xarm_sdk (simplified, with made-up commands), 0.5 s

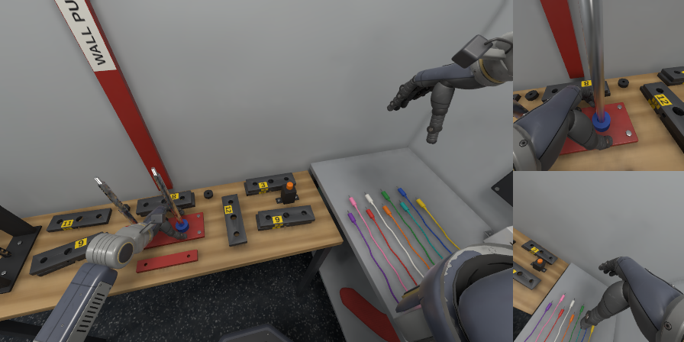R 418 -420 1147, 0 0 -100, 100 0 0, 96, tips 15 -12 123, 21 106 124, 4 106 125, -13 107 122, -28 104 102. L 494 143 789, 10 -52 -85, -99 -17 -1, 69, tips 15 -5 125, 23 -89 126, 6 -91 126, -10 -40 66, -22 -39 59. Base. Head -12 48. Camera 110 -18 1415, 66 -14 -74, -22 -98 0
right.set_servo_cartesian([417.9, -419.8, 1146.8, -179.8, -0.1, 90.0])
right.set_gripper_position(850)
right.move_thumb(15.0, -12.0, 123.1)
right.move_index(21.1, 105.6, 124.2)
right.move_middle(4.0, 106.3, 125.3)
right.move_ring(-12.5, 106.7, 121.6)
right.move_little(-28.1, 104.3, 102.2)
left.set_servo_cartesian([493.9, 142.5, 789.0, -179.4, -32.0, -80.5])
left.set_gripper_position(613)
left.move_thumb(14.5, -5.3, 124.6)
left.move_index(23.4, -88.6, 125.6)
left.move_middle(6.3, -90.6, 125.7)
left.move_ring(-9.7, -40.4, 65.9)
left.move_little(-21.5, -39.1, 59.4)
base.move(0.0, 0.0, 0.0)
head.move(-12.5, 47.7)

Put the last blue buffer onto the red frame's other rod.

right.set_servo_cartesian([417.8, -420.0, 1146.9, -179.8, 0.0, 90.0])
left.set_servo_cartesian([477.0, 161.8, 834.4, -180.8, -29.7, -84.0])
left.set_gripper_position(599)
left.move_thumb(14.6, -5.2, 124.6)
left.move_index(23.3, -88.8, 125.6)
left.move_middle(6.6, -87.3, 125.5)
left.move_ring(-9.8, -40.6, 65.6)
left.move_little(-20.9, -39.0, 58.9)
